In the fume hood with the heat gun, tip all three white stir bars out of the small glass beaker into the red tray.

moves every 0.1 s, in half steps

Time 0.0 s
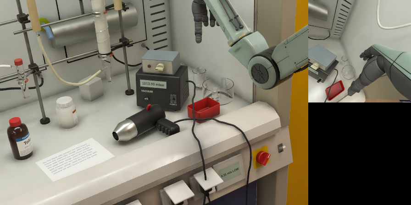C530 R533653633498600504532497595115t519487648i527625649m505626650r484626645e572652551

hold
R499506504501494498500t500503501i500496501m500496500r500496500
R496518509504484495500t500507501i500493501m500493500r500493500
R495528516504474491500t500510501i500491500m500490500r500490500
R496536525504466488500t500510500i500491500m500490500r500490500
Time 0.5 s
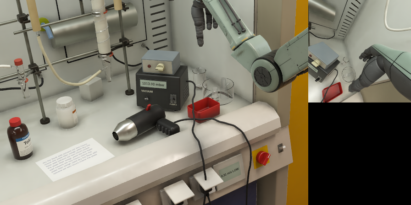C530 R532657636503600506517493598100t520496649i527615650m505617650r484617645e573654550

R497540535505460486500t500510500i500491500m500490500r500490500
R497540545508454486500t500510500i500490500m500490500r500490500
R496540552509452484500t500504500i500498500m500499500r500495500
R498540556508452483500t500514500i500493500m500496500r500496500
R497538558508452483500t500501500i500498500
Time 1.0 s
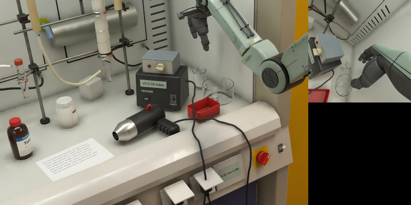C530 R532668650514598516472489595074t520512649i527604650m505607650r484605645e579657551

R496538562509452484500t500503500i500498500m500498500
R496540562509452484500t500496500m500498500
R497544560509452484500
R498548556508452483500
R497550550508452483500
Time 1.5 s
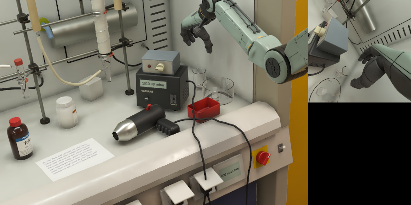C530 R531681666520593530431492572076t519509649i527604650m505604650r484605645e583653558

R497556545509452484500
R497562538509454484500
R500562527508458483500
R501554518507464488500
R500546510504472491500
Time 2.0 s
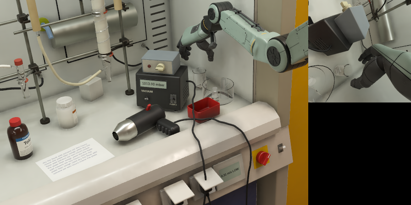C530 R530697675519588544408501539076t519509649i527604650m505604650r484605645e586648565

R499534504503478492500
R500520500502488497500
R501508498
R502502501500498500500
hold
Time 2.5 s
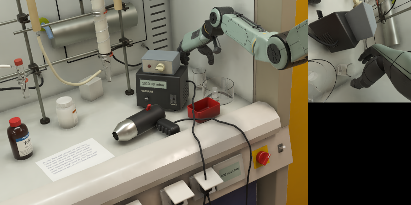C530 R530700676518587546405503532076t519508649i527604650m505604650r484605645e586647566

hold
R500502500
R500516503
R501532508
R501544506
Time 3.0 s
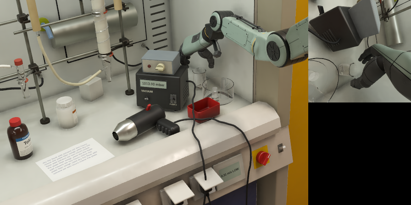C530 R530705677518587546405503532076t519509649i527604650m505604650r484605645e586645567

R500546500i500499500m500498500r500498500
R498540496i500501500m500499500r500497500
R498530496t500504500i500498500m500499500r500495500
R500520497t500500499i500499500m500499500r500499500
R501514498t500503500i500496500m500495500r500497500
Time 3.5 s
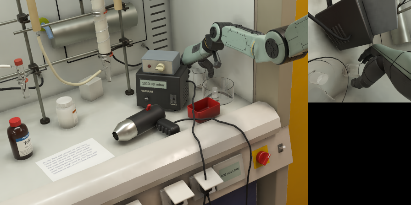C530 R530714676518587546405503532073t520510649i527602650m505602650r484601645e585644568

Rt500504500i500496500r500495500
R500502500t500505500i500496500m500495500
Rt500504500i500496500m500495500r500495500
Rt500504500i500495500m500495500r500495500
Rt500504500i500495500m500495500r500495500
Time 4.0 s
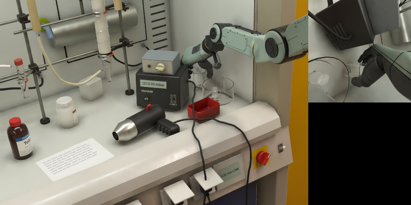C530 R530715676518587546405503532059t520516649i527595650m505593650r484593645e585643569

Rt500504500i500495500m500495500r500495500
Rt500504500i500495500m500495500r500495500
Rt500504500i500494500m500495500r500495500
Rt500504500i500494500m500495500r500495500
Rt499500500i500494500m500498500r500495500
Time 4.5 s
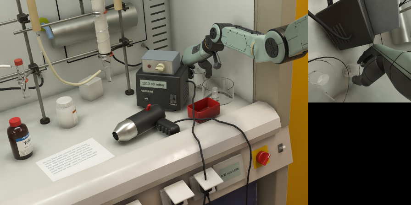C530 R530715676518587546405503532047t520520649i527587650m505586650r484585645e585643569

Rt500501500i500498500r500496500
Rt500506499i500498499m500499499
Rt501512499i500496499m500498499
Rt501513498i500494499m500497499
R500498500
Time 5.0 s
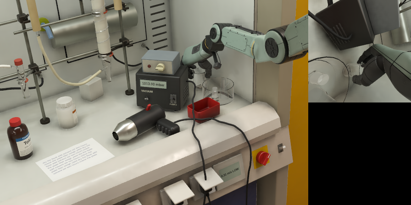C530 R530715676518587546405503532045t520522649i527587650m505587650r484581645e585643569

R501486498i500492498m500495499r500498500
R503468500
R505444496
R509428492501500498500
R510432490500498497500
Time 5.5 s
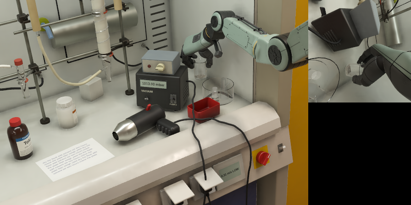C530 R531702675518586547405503531045t520522649i527586650m505586650r484580645e587648565

R508448489496498495500
R505472494498498496500
R501492498
hold
hold
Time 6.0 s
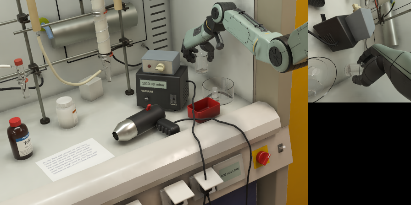C530 R532697674519587546405505530045t520522649i527586650m505586650r484580645e587648565

R506482492498498493500
R513464480495492486500
R519458467493486480500
R526462455489482472500
R527472448485476464500
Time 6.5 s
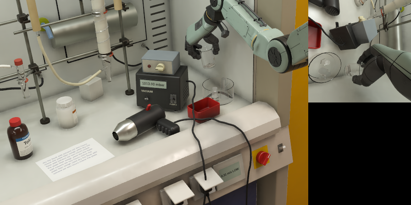C530 R537688665530585544405525517045t520522649i527586650m505586650r484580645e586648564

R525484446483474460500
R522494447484472458500
R517500448484472458500
R515506449484472458500
R511508451485470459500
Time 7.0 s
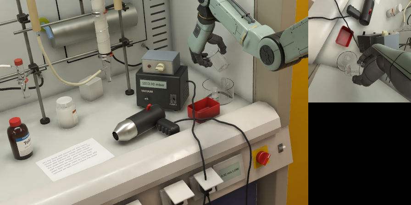C530 R544687651550575543421560487045t520522649i527586650m505586650r484580645e580646564

R509510454484470461500
R504512458484470461500
R500514460486470462500
R497514460487468460500
R495516464487468460500
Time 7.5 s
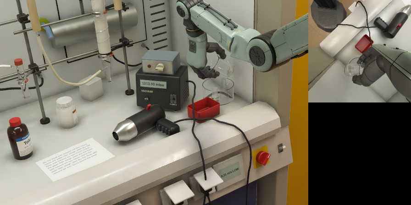C530 R545690641561561552456580459045t520522649i527586650m505586650r484580645e572644560

R491518466487468463500
R489518467489466464500
R487520470489466464500
R488522473489466464500
R486520475489466464500
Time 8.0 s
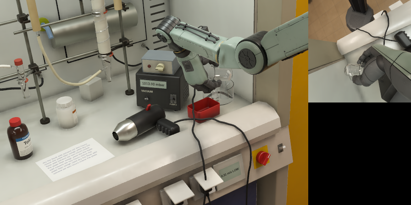C530 R541695633560545566501582443045t520522649i527586650m505586650r484580645e563642555

R487520478491466466500
R486518482492464467500
R488518483492464467500
R491516486494464468500
R490512490497462468500
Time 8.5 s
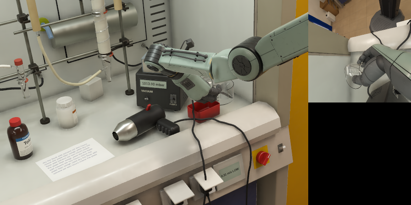C530 R538699630548534581542572445045t520522649i527586650m505586650r484580645e558643547

R492510494499462467500
R494508498501464468500
R494506501504464468500
R498502503507466470500
R501500506510468473500
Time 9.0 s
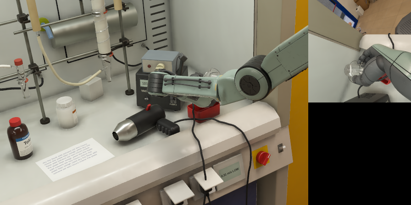C530 R535701631523519595580552470045t520522648i527586650m505586650r484580645e560653538

R502500507515474476500
R502500504518478479500
R502500501519484482500
R501500498516490485500
R500502497513492490500
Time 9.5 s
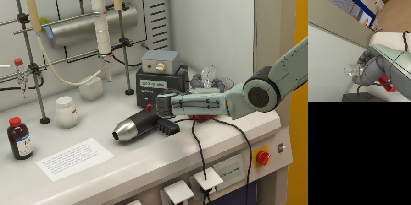C530 R534700632509502600592539492045t520522648i527586650m505586650r484580645e565659533

R500502497509496494500
R501500498505498496500
R500498500503500500500
hold
hold
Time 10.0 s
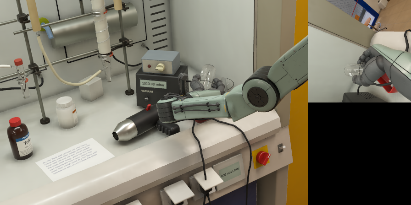C530 R534700631507498600593537494045t520522648i527586650m505586650r484580645e564658533

R502500501491504506500
R502498501482508514500
R500498500478518523500
R500500497477526528500
R499498494482532531500
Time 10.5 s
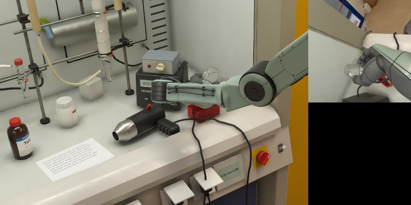C530 R535701631521517596581551473045t520522648i527586650m505586650r484580645e563656535

R500498493487538535500
R505494496491540536500
R507492500497542535500
R509490504499542534500
R513484510501540536500
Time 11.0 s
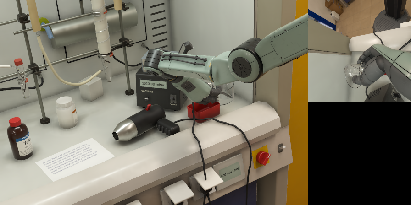C530 R538700630547533581544571445045t520522648i527586650m505586650r484580645e557644546

R513482512504540538500
R514480515507540538500
R517480520508540536500
R518480523508538536500
R515476526510536537500
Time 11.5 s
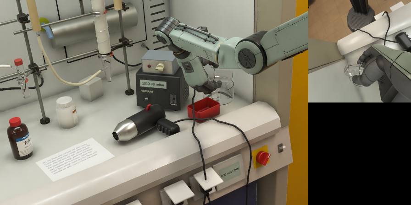C530 R542695634560548563493582443045t520522648i527586650m505586650r484580645e563642554

R514476528513536537500
R513478530513536537500
R513478532511536538500
R511480536511534538500
R506484539514534538500
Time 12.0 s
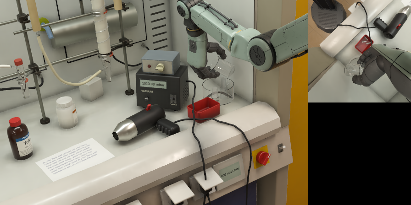C530 R545690643559565549447576463045t520522648i527586650m505586650r484580645e572644560

R502486541514534538500
R497486540513532540500
R494488545515532541500
R491490548515532541500
R486494552516530542500
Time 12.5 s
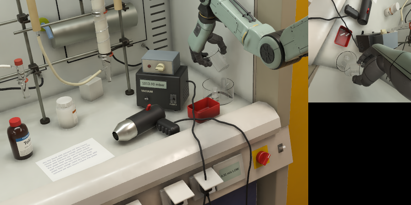C530 R543687655545579541414551495045t520522648i527586650m505586650r484580645e581645565

R481498553516530542500
R475504556516530542500
R471514559516528542500
R470538557517526540500
R469560555515522536500
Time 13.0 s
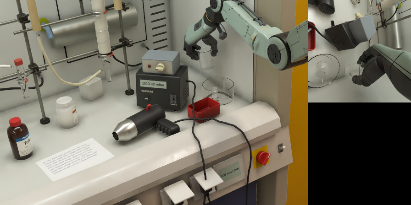C530 R534693671524587542404513526045t520522649i527586650m505586650r484580645e586647566

R475576541511514526500
R481578526508508513500
R487572510505502506500
R493558502
R497544500
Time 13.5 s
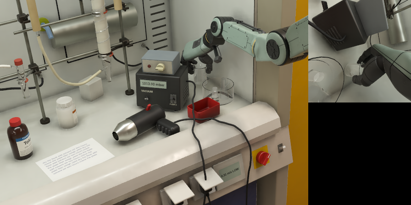C530 R530711676518588545405503532045t520522649i527586650m505586650r484580645e586644568

R498532499
R498522499
R498514499
R498504499500500500500
hold
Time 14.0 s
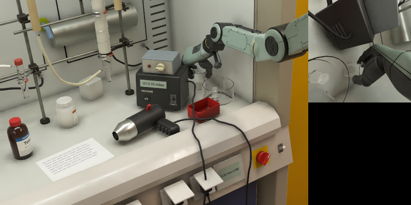C530 R530715676518587545405503532045t519522648i527586650m505586650r484580645e585642569

Rt502512498i499493499m501496499
hold
Rt501509499i499495499m500497499
Rt500503500i500498500m500499500
Rt500499500i501500500m499500500
R500500500i501500500m500501500r500501500
Rt500499500i500501500m500501500r500502500
R502498501i500501500m500501500r500502500
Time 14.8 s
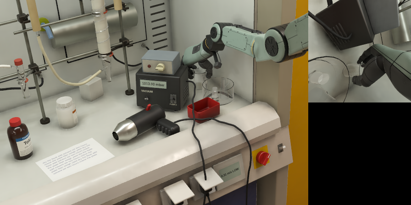C530 R530715676518588545405503532048t519520649i527588650m505587650r484581645e585642569

R500494500t500497500i500503500m500503500r500504500
R500486500t500494500i500507500m500508500r500508500
R500474500t500492500i500510500m500511500r500513500
R500456500501500498500t500491500i500511500m500512500r500514500
R498438499503500500500i500509500m500509500r500515500
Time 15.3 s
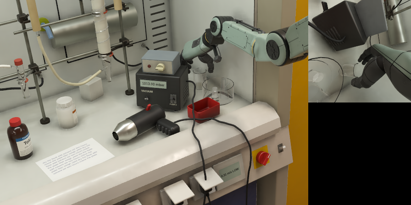C530 R530707676518587546405503531071t519510649i527600650m505601650r484597646e586645568

R496418492503500500500
R495404486t500502500i500499500m500499500r500503500
R490404473t500499500i500502500m500502500r500502500
R486410462t500495500i500505500m500505500r500505500
R483426455t500491500i500509500m500509500r500509500
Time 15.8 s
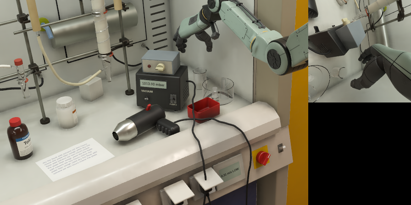C530 R527682669518587547405502531081t519506649i527606650m505607650r484607646e586649563

R482444454t500489500i500510500m500510500r500510500
R486462462t500490500i500510500m500509500r500509500
R488474473i500506500m500506500
R494488485
hold
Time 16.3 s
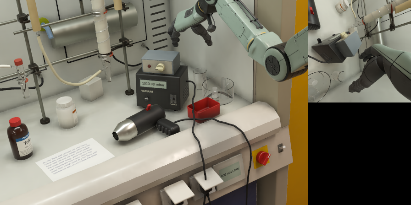C530 R524675661518587547405503532104t519494649i528618650m505617650r484618646e584652559

hold
hold
hold
hold
hold
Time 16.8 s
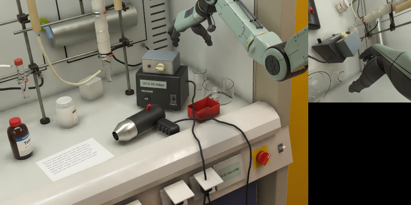C530 R524675661518587546405503532104t519494649i528618650m505617650r484618646e584652559

hold
hold
hold
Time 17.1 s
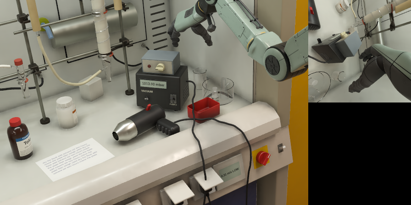C530 R524675662518587546405503532104t519494649i528618650m505617650r484618646e584652559

hold
hold
hold
hold
hold
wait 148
done
